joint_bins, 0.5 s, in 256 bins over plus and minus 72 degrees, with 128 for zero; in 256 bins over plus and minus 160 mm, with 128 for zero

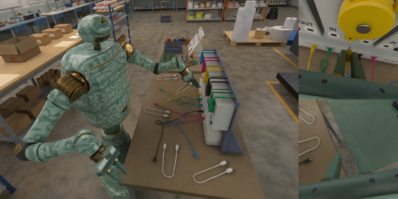R joints -28 48 26 139 64 -82 46, 369 -397 1022, 67 0 -75, 1 -100 1, 32. L joints 37 41 -25 118 64 -117 85, 533 315 1080, 64 16 -75, 23 -97 -1, 13. Torso joints 409. Base. Camera 652 -685 1674, -35 73 -58, 92 40 -5

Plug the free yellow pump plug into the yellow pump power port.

128 128 128 128 128 128 128 74 130 126 127 122 125 133 123 0 128 128 128 128
